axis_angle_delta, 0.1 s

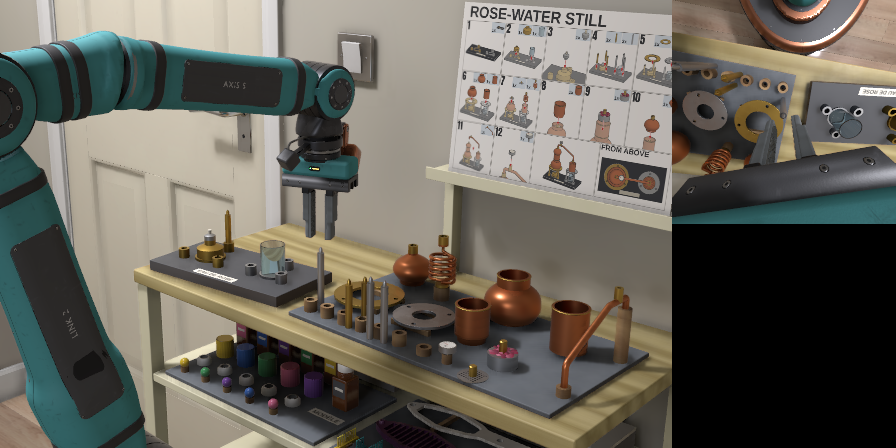R 429 49 134, 0 1 -100, -53 85 1, 22. Camera -443 -1133 598, 58 76 -29, 79 -61 0

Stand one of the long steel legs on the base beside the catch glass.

position: 0.0 0.0 -0.4; rotation: -0.90 -0.38 0.22 0.3
